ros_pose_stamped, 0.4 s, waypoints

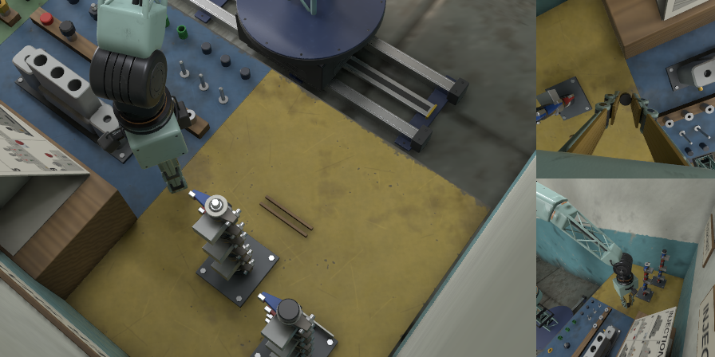R 893 356 98, 1 1 -100, -50 -87 -1, 29. Camera 1136 862 1223, -28 -29 -91, -62 78 -6
pose: {position: {x: 0.8927, y: 0.3557, z: 0.0981}, orientation: {x: -0.966, y: 0.259, z: -0.005, w: 0.005}}
gripper: {position: 0.0287}

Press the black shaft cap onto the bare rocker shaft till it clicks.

pose: {position: {x: 0.9110, y: 0.4116, z: 0.2527}, orientation: {x: -0.966, y: 0.258, z: 0.000, w: 0.001}}
gripper: {position: 0.0186}
